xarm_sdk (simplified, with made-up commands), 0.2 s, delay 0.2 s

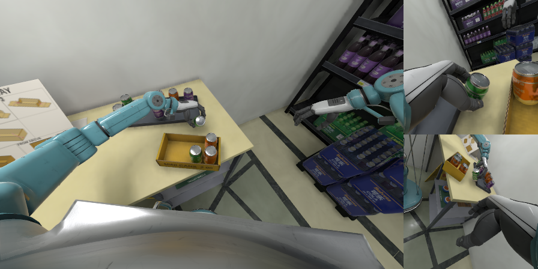R 499 -386 993, 0 0 -100, 24 97 0, 67, tips 15 6 125, 21 88 126, 4 88 125. L 529 66 929, -11 -42 -90, -74 64 -20, 46, tips 15 -14 125, 21 -74 125, 4 -75 125. Base. Camera 118 7 1419, 56 6 -83, 10 -99 0
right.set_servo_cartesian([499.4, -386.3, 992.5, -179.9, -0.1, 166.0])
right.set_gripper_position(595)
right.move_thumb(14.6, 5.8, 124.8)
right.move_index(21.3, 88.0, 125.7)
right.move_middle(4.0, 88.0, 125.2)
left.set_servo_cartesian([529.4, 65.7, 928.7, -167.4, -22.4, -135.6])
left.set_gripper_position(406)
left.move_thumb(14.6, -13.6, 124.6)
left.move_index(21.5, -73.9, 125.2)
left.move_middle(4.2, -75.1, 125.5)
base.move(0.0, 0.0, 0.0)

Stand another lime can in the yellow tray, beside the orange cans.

right.set_servo_cartesian([499.3, -386.3, 992.6, -179.9, -0.1, 166.0])
right.move_thumb(14.7, 5.9, 124.8)
right.move_index(21.3, 88.2, 125.7)
right.move_middle(4.1, 88.4, 125.2)
left.set_servo_cartesian([529.9, 64.4, 930.9, -168.5, -37.9, -127.7])
left.set_gripper_position(277)
left.move_thumb(17.5, -46.5, 116.6)
left.move_index(20.5, -51.9, 119.2)
left.move_middle(4.0, -62.8, 122.0)
base.move(-0.2, 0.2, 0.0)
